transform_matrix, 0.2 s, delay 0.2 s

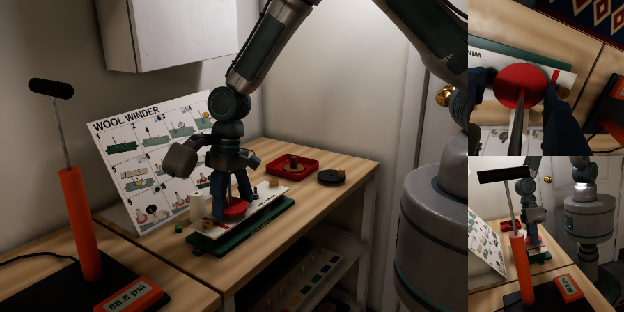R 459 351 70, -1 22 -97, -6 97 22, 90. Base. Camera -129 870 517, 66 -65 -37, -71 -70 -6
matrix: -0.998 -0.058 -0.008 0.459 -0.059 0.973 0.224 0.351 -0.005 0.224 -0.975 0.070; gripper: 0.090
base: 0.000 0.000 0.000

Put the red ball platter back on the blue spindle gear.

matrix: -0.998 -0.058 -0.008 0.459 -0.059 0.973 0.224 0.353 -0.005 0.224 -0.974 0.075
